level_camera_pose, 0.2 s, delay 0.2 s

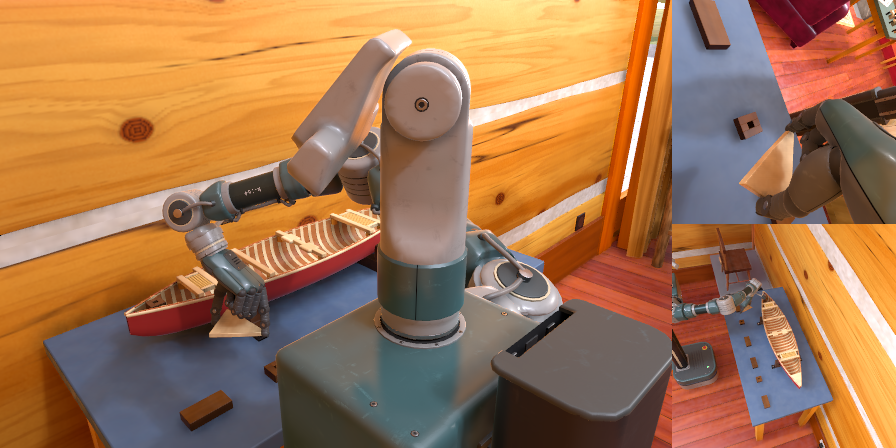R -191 536 804, -15 97 -18, 96 10 -26, 55, tips 15 1 125, 15 97 126, 6 45 63, -10 43 56, -22 42 51. Base. Camera 650, -1 40 92, 100 3 0
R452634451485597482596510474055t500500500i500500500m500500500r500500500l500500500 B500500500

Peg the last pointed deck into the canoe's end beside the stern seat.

R448630454471595486583517447040t501516500i500486502l501499500
